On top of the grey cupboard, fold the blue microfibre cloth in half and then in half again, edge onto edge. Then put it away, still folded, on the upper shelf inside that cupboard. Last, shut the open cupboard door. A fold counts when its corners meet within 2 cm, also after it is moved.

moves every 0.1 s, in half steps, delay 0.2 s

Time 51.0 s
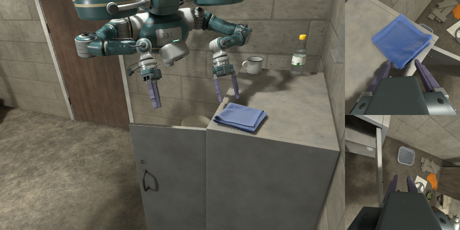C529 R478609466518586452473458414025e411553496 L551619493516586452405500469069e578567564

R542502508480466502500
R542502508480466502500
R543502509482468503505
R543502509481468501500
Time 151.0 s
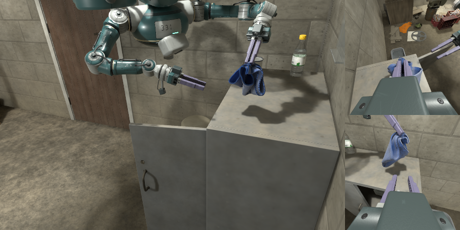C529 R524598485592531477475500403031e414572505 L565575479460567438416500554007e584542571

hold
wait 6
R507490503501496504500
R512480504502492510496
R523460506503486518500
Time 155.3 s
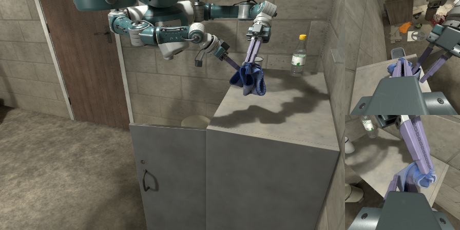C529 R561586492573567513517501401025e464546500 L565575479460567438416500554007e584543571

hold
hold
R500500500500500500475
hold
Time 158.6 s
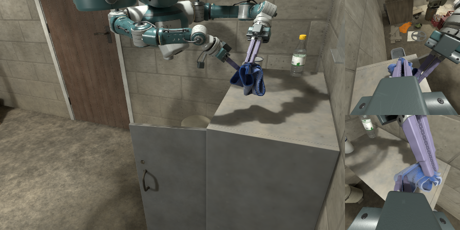C529 R563588494573567513517500401003e466547501 L565575479460567438416500554007e584543571

hold
hold
hold
hold
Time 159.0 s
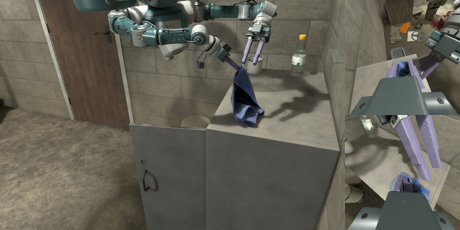C529 R563588494573567513517500401003e466547501 L564575479460567438416500554035e584543571

hold
L503494505
L508484512
L516468523
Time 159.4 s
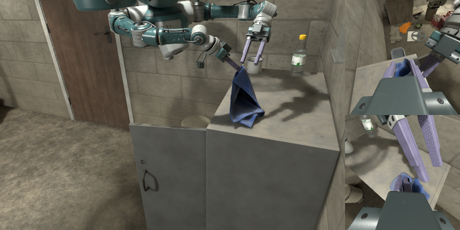C529 R563588494573567513517500401003e466547501 L565575479460567438416500554040e584543571

L524452535
L533450540498506501500
L543458541497516502500
R495500496 L551472538496524505500e498490494
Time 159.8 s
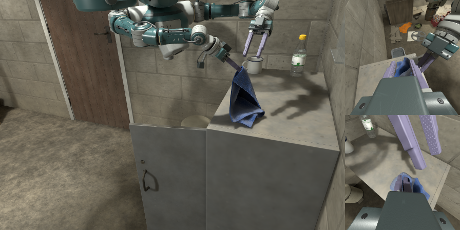C529 R563588494573567513517500401003e466547501 L568568484460567437416500554040e585541574

R488500489 L557482533495530506500e492488474
R475500481 L550490526495528506500
R463500475500498500500 L537496518495524503500
R454498469499496498500 L521498512497514502500
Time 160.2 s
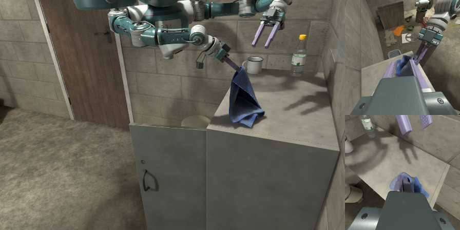C529 R562588492573567512517500401003e465547501 L578563491448563443426500567040e585539574

R451498464
R451496464500496500500
R450498466
R459498472502496499500e466498489
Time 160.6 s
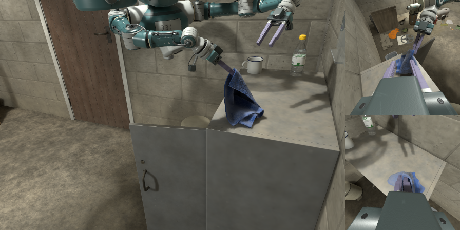C529 R553588486573567513518500402003e458548497 L582562493442561446432500573040e583538568

R468500478
R483498485
hold
R497500499
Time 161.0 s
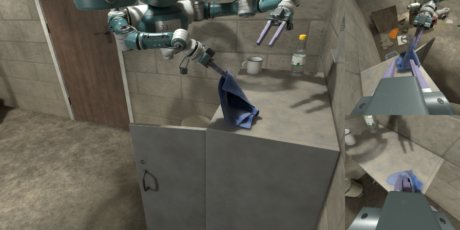C529 R545588481573567515520500402003e451548495 L582562493442561446432500573040e583538568

hold
hold
hold
hold
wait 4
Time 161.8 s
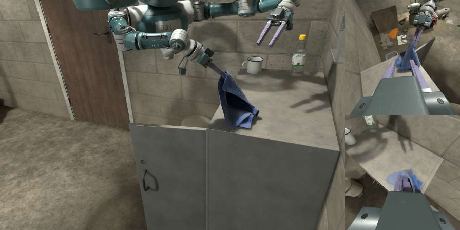C529 R545587480573567515520500402003e450548495 L582562493442562446432500573040e583538568

R500498500 L500498500
R500486500e500486500 L500486500e499486498
R500470500e500470500 L500470500e499470498
R502454499e500456500 L500454500e501458497
R502450499e503454501 L500450500e499456496
R500452500e500456500 L500452500e501456497
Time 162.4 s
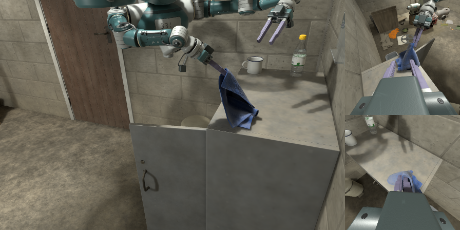C529 R545584481573567515520500402003e450546495 L582559493442562446432500573040e583535568

R500462500e500460500 L500462500e502458499
R500480500e501474502 Le501472502
R500494500 L500494500
hold
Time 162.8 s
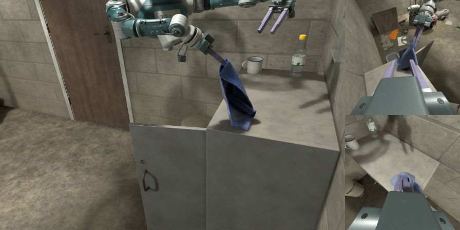C529 R545575480573567515520500402003e451537495 L582550493442562446432500573040e583527568

hold
hold
hold
hold
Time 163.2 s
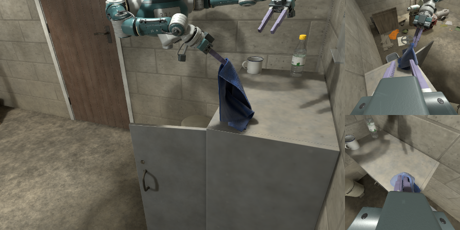C529 R545575480573567515520500402003e451536495 L582550493442562446432500573040e583525568

hold
hold
hold
hold
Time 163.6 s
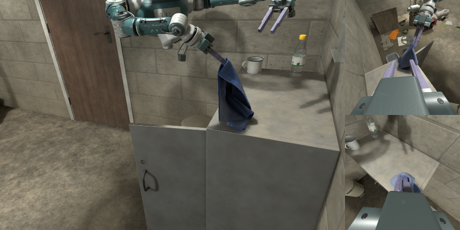C529 R545575480573567515520500402003e451536495 L582550493442562446432500573040e583525568

Le499510491
Re500498500 Le496518491
hold
Re500500500 L500502500500500500500e495524486
L500500500e495518486
Le494520485
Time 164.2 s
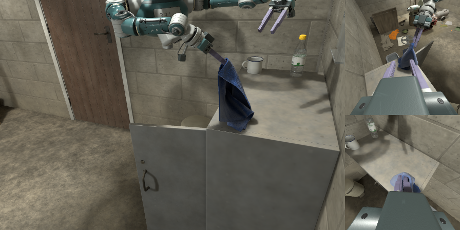C529 R545575480573567515520500402003e451535495 L582550493442562446432500573040e582527567

Le494518487
Le493518486
hold
Le492512481
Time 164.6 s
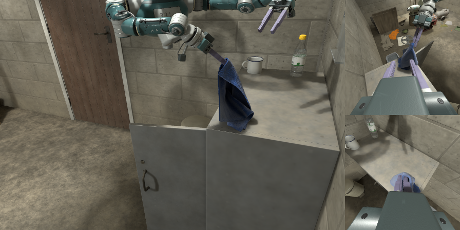C529 R545575480573567515520500402003e451536495 L582550493442562446432500573040e581531565

Le488516479
R502494499502504499500 L499508503500496500500
R503486498503508498500 L500516507500490500500
R507472495508516494500 L499530516498482501500
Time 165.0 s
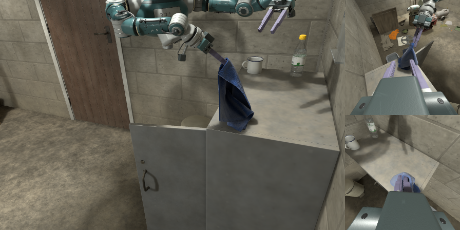C529 R545575480573567515520500402003e451536495 L582550493442561446432500573040e580534562

R512458492512524492500 L494544523497474502500
R513450491516530491500 L493556532497468502500
R516446491518534490500 L492558535497466502500
R515446490519534489500 L491560536497464502500
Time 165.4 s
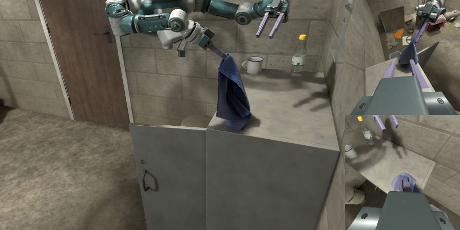C529 R547569479577563510508505400003e449534494 L581557497450560438422500563040e581545570

R515448490519534489500 L489562534497464502500
R515454490519532492500 L487566534497466502500e464556585
R515464490519532492500 L486568529497468502500
R514474493523532494500 L479574522495470503500
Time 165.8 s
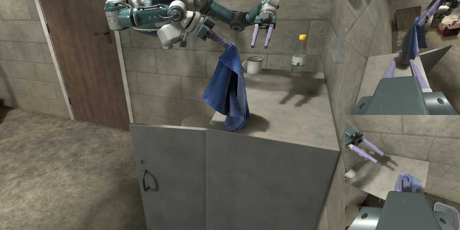C529 R549559478582557499487518402003e447529493 L580568503467558426409501542040e579556590

R513480494524532496500e509470503 L471578515492470503500
R513482494524530496500 L466582511491470501500
R513482494524530496500 L465582509491472501500
R513484494525530497500e513494505 L465582509491472501500
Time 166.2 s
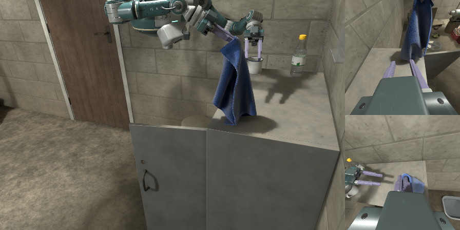C529 R552554476583556490468532411003e448524494 L576582507482554418402501522040e568568603

R513484494525530497500e518500505 L465578509491474501500
R513484494525530497500e519498506 L471564508491478501500
R513484494524530496500e519496506 L479546505496484501500
R511484495525530495500e521502505 L490528502498490501500
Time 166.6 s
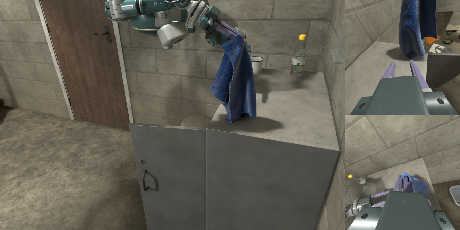C529 R554551475581556483453546425003e451522495 L569598509497549413400500503040e551578611

R511486495525530495500e519502506
R508492497527528493500e515508504
R506494498527526493500e515510504 L500500500
R503498498529524492500
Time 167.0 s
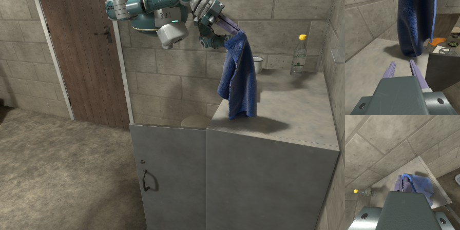C529 R557548474579557477441559444003e454521496 L567602509502547412400500497040e542581612

R503500498529524492500
R503500498530524491500
R503500501530524491500
R502500499530524491500
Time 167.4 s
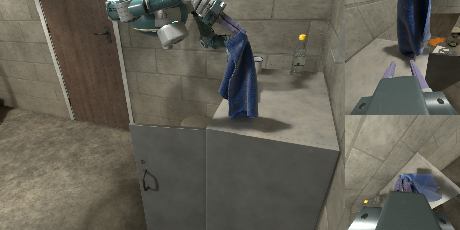C529 R557547474578558475437570467003e457523496 L567602509502547412400500497040e542581612

R502500499529524492500
R502498499524520493500
R503498501518514495500
hold
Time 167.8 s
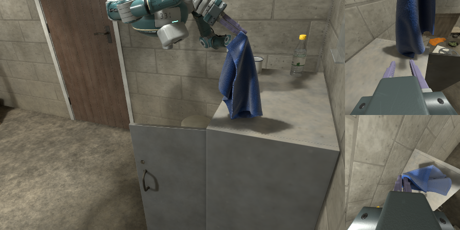C529 R558548473577559474438578491003e458524497 L567602509502547412400500497040e542581612

R500500500504504499500
hold
R500500500500500500500
hold
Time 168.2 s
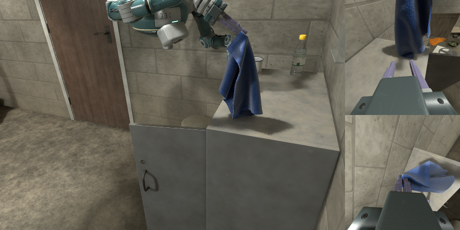C529 R558547474576559474439579500003e458524497 L567602509502547412400500497040e542581612

hold
hold
hold
hold
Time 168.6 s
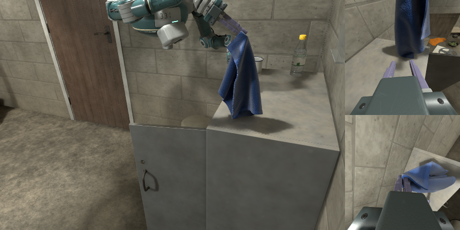C529 R558547474577559474439579499003e458524497 L567602509502547412400500497040e542581612

hold
hold
hold
hold
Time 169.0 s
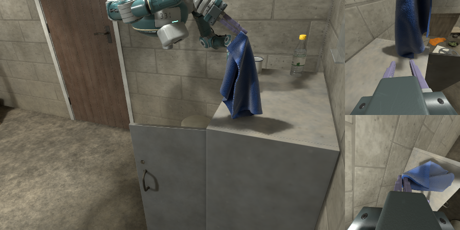C529 R558547474577559474439579499003e458524497 L567602509502547412400500497040e542581612

hold
hold
hold
hold
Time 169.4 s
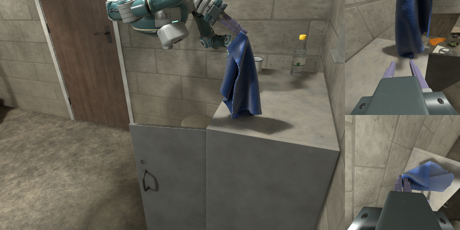C529 R558547474577559474439579499003e458524497 L567602509502547412400500497040e542581612

hold
hold
hold
hold
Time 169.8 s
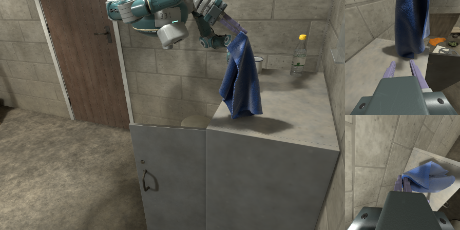C529 R558547474577559474439579499003e458524497 L567602509502547412400500497040e542581612

L498492497500506500500
L494484492500514500497
L493470486500526500500
L489460481500534500500
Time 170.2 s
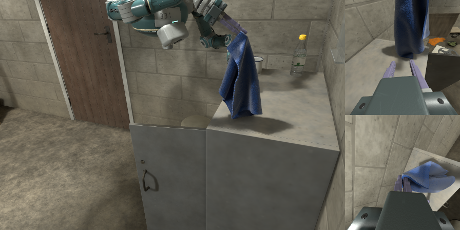C529 R558547474577559474439579499003e458524497 L566602509500547412400500500040e543581612

L488452479499538498500
L487450477497540499496
L485452479498540501500
L485454479500540500500
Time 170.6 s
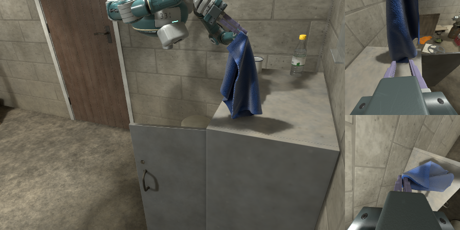C529 R558547474577559474439579499003e458524497 L564594505481547414402501522033e555576609

L477462474500540500500
L470472470500540500500
L459482465500538500500
L456486465500536500500
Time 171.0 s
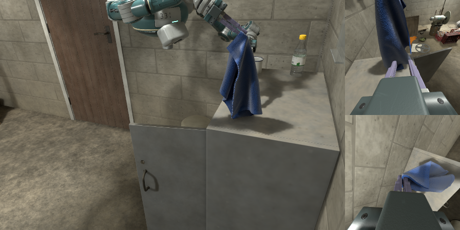C529 R558547474577559474439579499003e458524497 L561586501459547422412500547033e566571600

L462492470500528500500
L474494479500520500500
L486498490500510500500
hold
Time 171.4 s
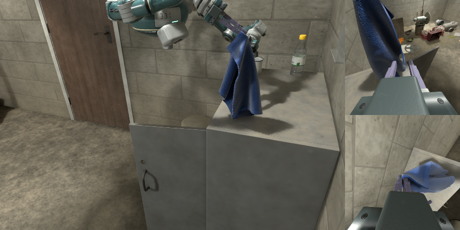C529 R558547474577559474439579499003e458524497 L553583494443547433424500565033e570569586

hold
hold
hold
hold
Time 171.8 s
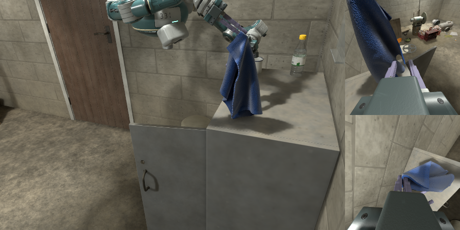C529 R558547474577559474439579499003e458524497 L552583493440547435426500568033e570569584

hold
hold
L493508493
L484516487
L476524480
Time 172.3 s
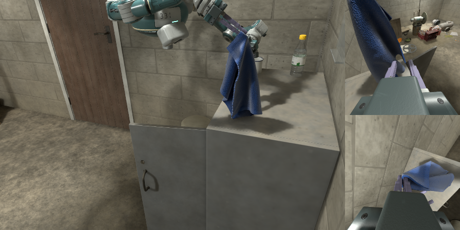C529 R558547474577559474439579499003e458524497 L552583493441547435426501567033e570569584

L474526477
L476524475
L477522477
L480520478
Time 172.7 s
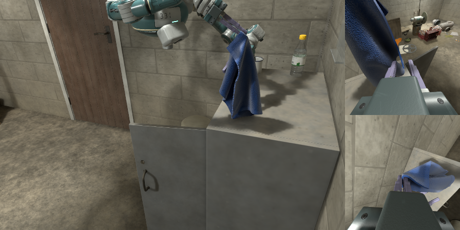C529 R558547474577559474439579499003e458524497 L548588489441547435426500567033e568571581

L481518479
L485514481
L487512485
L492506488
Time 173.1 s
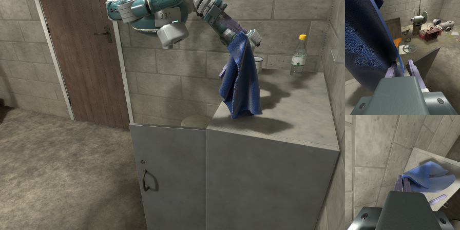C529 R558547474577559474439579499003e458524497 L544591485440547435426500567033e565572578

hold
L500500500
L501500502500500500467
hold
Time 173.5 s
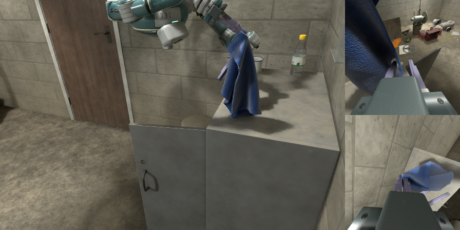C529 R558547474577559474439579499003e458524497 L542593483441547435426500567033e564573576

L500500500
hold
hold
hold
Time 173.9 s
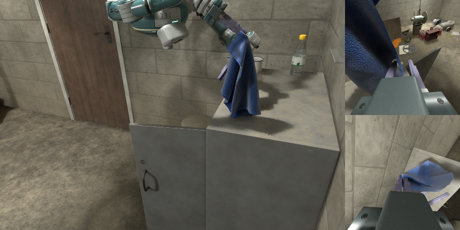C529 R558547474577559474439579499003e458524497 L542593483441547435426500567027e564573576

hold
hold
hold
hold
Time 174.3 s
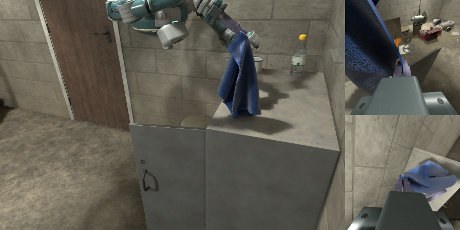C529 R558547474577559474439579499003e458524497 L542593483441547435426500567003e564573576

hold
hold
hold
R501506502 L507496510502498499500
R503516501501500497500 L516492523503494498500
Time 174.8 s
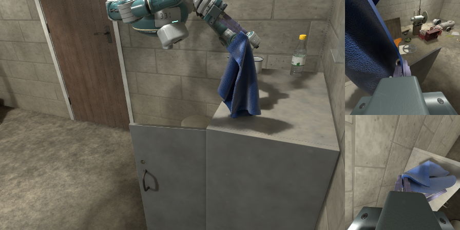C529 R558547474577559474439579499003e458524497 L542593483441547435426500567003e564573576

R505530504501502494500 L531484542507488495500
R506540505501502494500 L541478556510484493500
R507544507501502494500 L548476569512482492500
R509548506501502494500 L548476574513482494500
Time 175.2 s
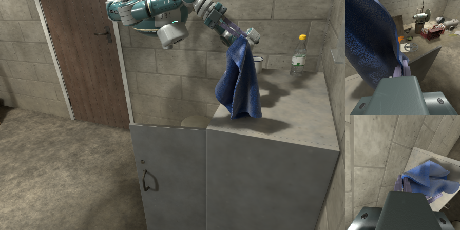C529 R559551474578558474440580500003e458526497 L546590489445550433422500563003e566572581

R507552507500502493500e497530499 L550478575513480494500e517472573
R508556512500502493500 L550482572513480494500
R509560516500502493500 L554490575514478493500
R509564520501502494500 L554498575514478493500
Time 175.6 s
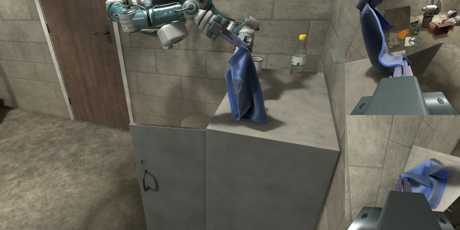C529 R560561475579554473444583500003e458532497 L556586503457558431415500553003e571568595

R509564520501502494500 L554500575514476493500
R509560520501502494500 L552502571515478494500
R507548517501500494500 L543502555514482495500
R505532511 L532502539509488496500
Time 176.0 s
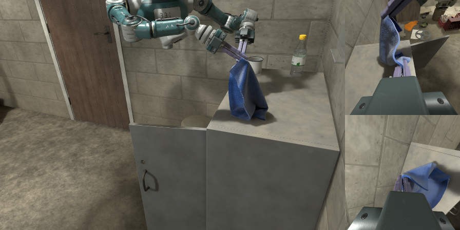C529 R562573479581552473447585501003e458541498 L566585517471566431408500539003e571562609

R501516504 L516502520
L507502507502496499500
L501500502
hold
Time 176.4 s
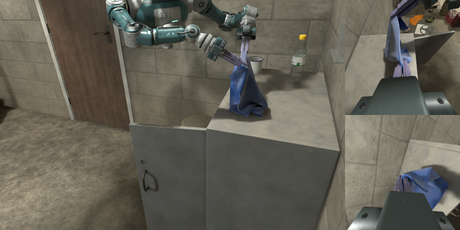C529 R563579481582550473448586501003e458546500 L571585524477571433405500533003e569561614

hold
hold
hold
R501500497
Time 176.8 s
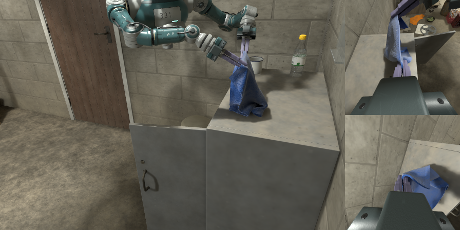C529 R563579481582550473448586501003e458546500 L571585524478571433405500532003e569561615

hold
hold
hold
hold
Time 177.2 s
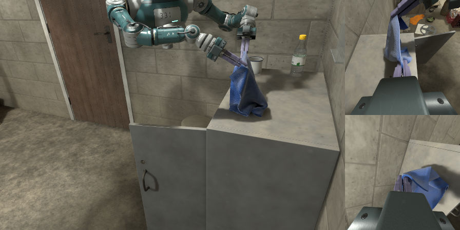C529 R563579481582550473448586501003e458546500 L571585524477571433405500532003e569561615

hold
hold
hold
hold
R499500498500502500509
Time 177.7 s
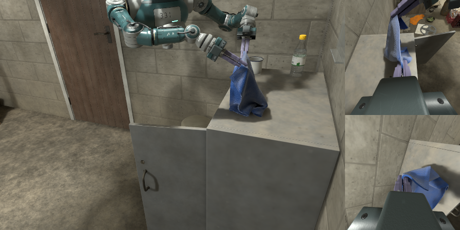C529 R563579481582550473448586501003e458546500 L571585524477571433405500532003e569561614

hold
hold
hold
R502500499500500500509
R501500497
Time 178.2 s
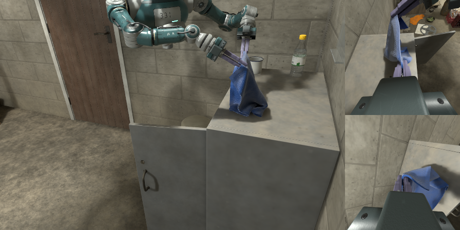C529 R563579481582550472448586502004e458547500 L571585524477571433405500532003e569561614

R499498491
R496498488
R495498486
R495498486
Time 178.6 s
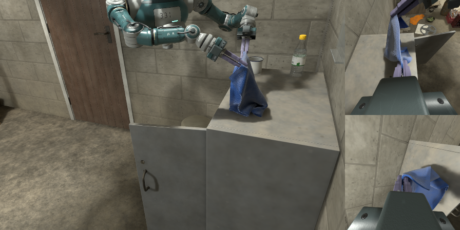C529 R563579480582550473448586502004e458546500 L571585524477571433405500532003e569561614

R497498485
R496498483
R496498483
R495498482e497490495 L501500502
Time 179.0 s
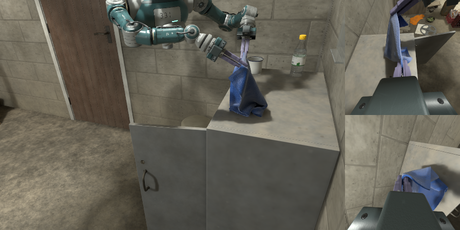C529 R562578478582550473448586502004e458546500 L571585524477571433405500532003e569561614

R495498482e497490495
R494500480500502500509e495492496
R494498480e498494497
R494500480e498492497
